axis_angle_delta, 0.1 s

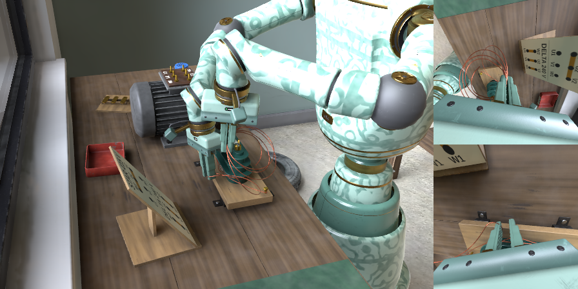R 512 38 51, -8 14 -99, 23 -96 -16, 16. L 524 224 239, 0 -15 -99, 92 -38 6, 2. Base. Camera 788 1015 716, -25 -83 -49, -96 29 0

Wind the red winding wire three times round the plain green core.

right position: 0.0 0.0 0.1; rotation: -0.25 0.07 0.97 0.1; gripper: 1.6
left position: 0.0 0.0 0.0; gripper: 0.2
base: 0.0 0.0 0.0
